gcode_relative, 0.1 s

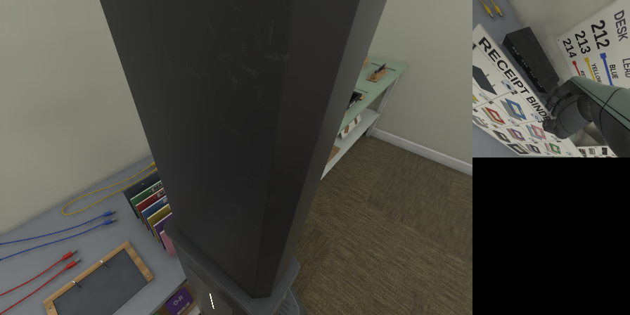R 428 435 1063, 40 -38 -84, 7 92 -39, 15, tips 20 39 148, 31 73 150, 8 74 149, -13 48 80. Base. Camera -268 -149 1552, 56 48 -67, 64 -77 0

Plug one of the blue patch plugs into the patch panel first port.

G91 G1 X0.8 Y-2.0 Z-5.2 A-0.9 B0.4 C0.1 S12.4
M100 (thumb) 1.0 4.7 -1.4
M100 (index) -0.2 -1.9 -1.2
M100 (middle) 0.0 -1.6 -1.2
M100 (ring) 0.5 0.0 -1.0
